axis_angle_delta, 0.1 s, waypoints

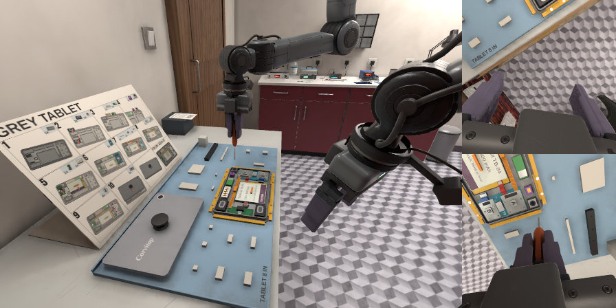R 294 -111 139, 1 -1 -100, 97 -26 1, 15. L 109 214 138, 18 -21 -96, -77 -64 0, 94. Base. Camera 254 511 395, 7 -88 -47, -100 -8 -1

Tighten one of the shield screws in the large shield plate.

right position: -1.3 1.7 -0.7; rotation: 0.08 0.15 -0.99 3.5; gripper: 1.3
left position: 0.0 0.0 -0.1
base: 0.1 0.0 0.0
